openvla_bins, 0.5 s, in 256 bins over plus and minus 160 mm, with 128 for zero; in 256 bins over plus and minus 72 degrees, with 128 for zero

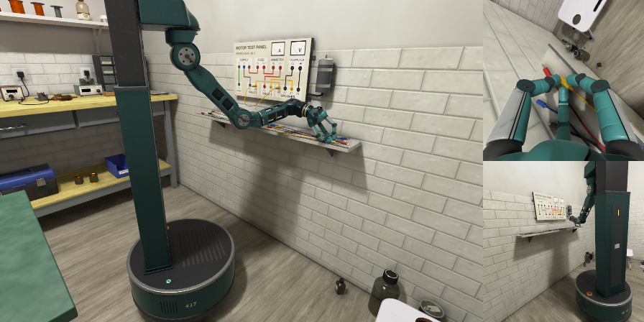R 401 -99 1106, 52 84 -16, -55 47 69, 12, tips 0 -14 153, 13 7 153, -13 7 152. Base. Camera 1133, 1 -93 -37

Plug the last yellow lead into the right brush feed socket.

128 129 129 128 128 128 0 128 141 120 111 119 116 145 118 116 128 128 128
